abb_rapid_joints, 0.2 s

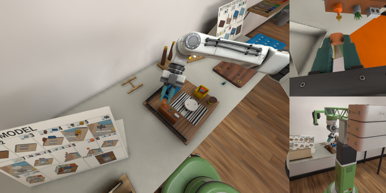R joints 86 73 -97 128 117 -86 -80, 612 -51 152, -37 62 -70, -85 -52 -1, 22. Torso joints 412. Base. Head -37 60. Camera 495 155 556, 40 -30 -87, -60 -80 0
MoveAbsJ [86.1,72.6,-97.2,127.6,116.9,-85.6,-79.6], vmax, fine, tool0;
g_MoveTo 22.1;
Set_torso [411.6];
Set_base [0.0,0.0,0.0];
Set_head [-37.2,60.1];

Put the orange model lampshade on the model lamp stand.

MoveAbsJ [86.6,72.2,-98.3,127.0,116.2,-86.5,-81.5], vmax, fine, tool0;
g_MoveTo 12.4;
Set_base [0.1,0.1,0.0];
